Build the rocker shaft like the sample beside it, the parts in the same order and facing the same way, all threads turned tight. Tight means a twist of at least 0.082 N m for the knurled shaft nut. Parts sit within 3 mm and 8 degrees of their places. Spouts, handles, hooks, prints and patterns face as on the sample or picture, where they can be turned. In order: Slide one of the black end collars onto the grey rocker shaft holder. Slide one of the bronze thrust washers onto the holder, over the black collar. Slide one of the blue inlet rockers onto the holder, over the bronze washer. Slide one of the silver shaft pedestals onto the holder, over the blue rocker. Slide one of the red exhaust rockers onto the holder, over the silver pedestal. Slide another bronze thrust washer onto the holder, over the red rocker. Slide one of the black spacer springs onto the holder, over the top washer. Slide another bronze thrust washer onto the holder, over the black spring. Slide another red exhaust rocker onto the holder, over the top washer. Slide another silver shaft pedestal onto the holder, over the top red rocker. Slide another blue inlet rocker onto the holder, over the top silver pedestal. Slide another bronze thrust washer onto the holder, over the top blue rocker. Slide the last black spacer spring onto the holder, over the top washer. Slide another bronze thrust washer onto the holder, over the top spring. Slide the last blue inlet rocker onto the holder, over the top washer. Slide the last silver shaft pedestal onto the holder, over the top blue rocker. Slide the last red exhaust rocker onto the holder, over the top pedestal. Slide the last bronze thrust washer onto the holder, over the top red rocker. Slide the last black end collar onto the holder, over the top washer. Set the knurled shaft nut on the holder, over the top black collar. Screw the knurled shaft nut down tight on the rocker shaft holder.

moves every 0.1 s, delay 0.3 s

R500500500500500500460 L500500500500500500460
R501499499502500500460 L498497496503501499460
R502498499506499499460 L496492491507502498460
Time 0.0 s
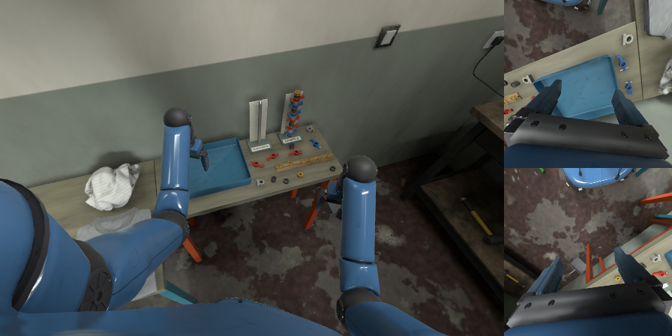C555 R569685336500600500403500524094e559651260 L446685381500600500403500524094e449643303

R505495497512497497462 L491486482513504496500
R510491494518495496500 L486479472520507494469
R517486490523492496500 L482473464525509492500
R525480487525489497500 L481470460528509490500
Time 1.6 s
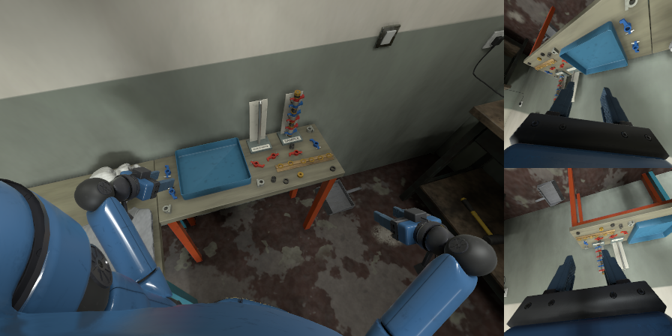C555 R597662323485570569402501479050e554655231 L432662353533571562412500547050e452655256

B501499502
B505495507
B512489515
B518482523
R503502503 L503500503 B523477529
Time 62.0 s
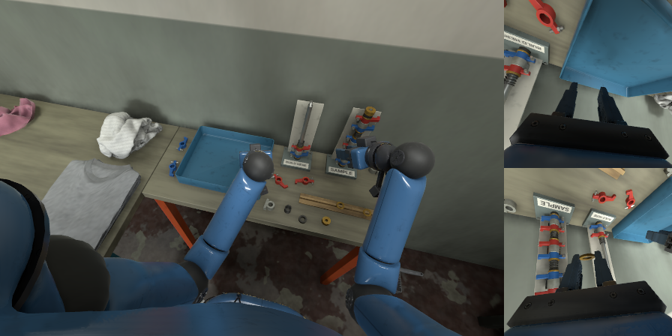C555 R566635365483571568403500475026e563646271 L503663377496570571400500494039e463653275

R472472538500519500500
R473483537500517500500
R476492533500514500500
R483498523501510499500
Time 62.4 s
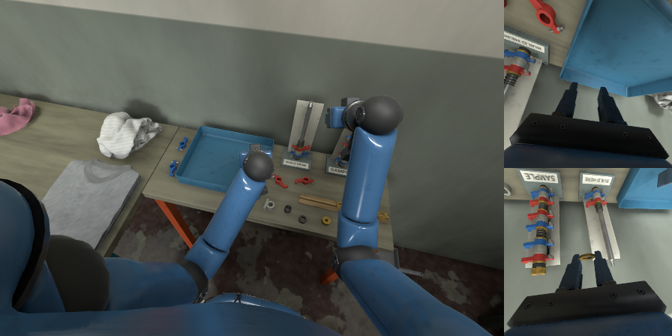C555 R554616383505571570400500508026e553635290 L503663377496570571400500494039e463653275

R490500514501506499500
hold
R500501501
hold
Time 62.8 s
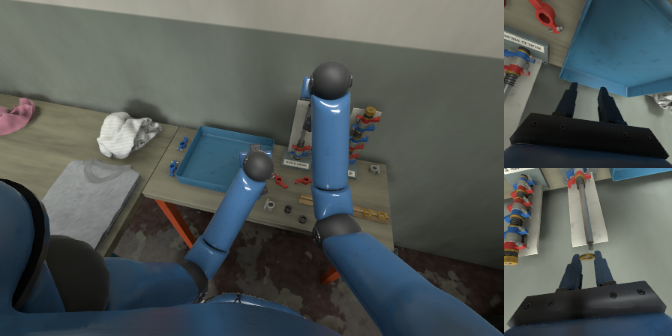C555 R546614394517571569403500524026e545628297 L503663377496571571400500495039e463653275

R500500500
R500501500501500500500
R500505500506500499500
R500510500512500497500
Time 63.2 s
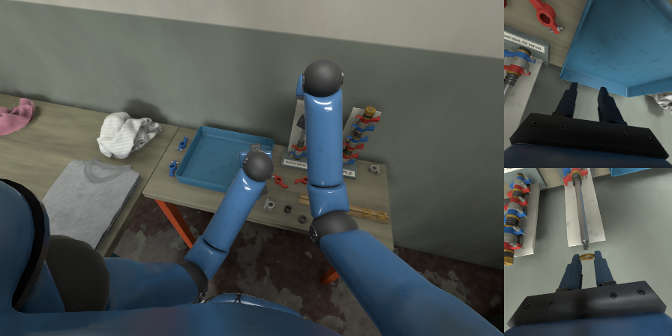C555 R546614395517570569403500524026e545628297 L503663377496571571400500495039e463653275

R500511499515500496500
R500509497515500496500
R500507497511500498500
R499506499505500499500
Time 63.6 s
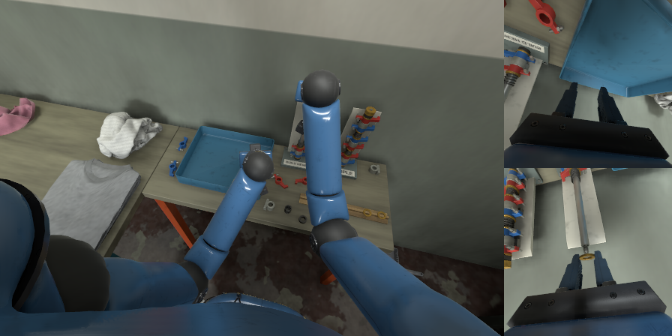C555 R546618395519561577403500524026e545635288 L503663377496571571400500495039e463653275

R500504502497500501500
R501503504491500502500
R501504503486500503500
R500506502484500504500
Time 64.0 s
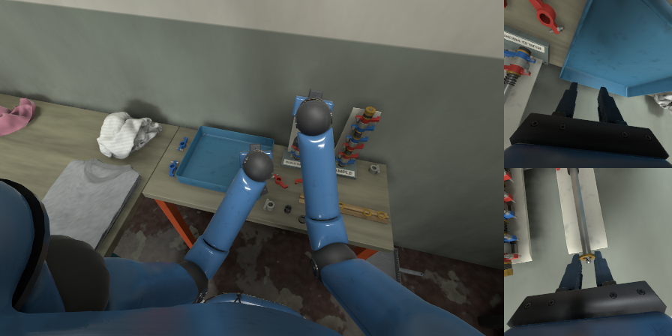C555 R546621395521552583403500525026e546639284 L503663377496570571400500495039e463653275

R500512501488500503500
R500520500493500502500
R500532500
R500543500
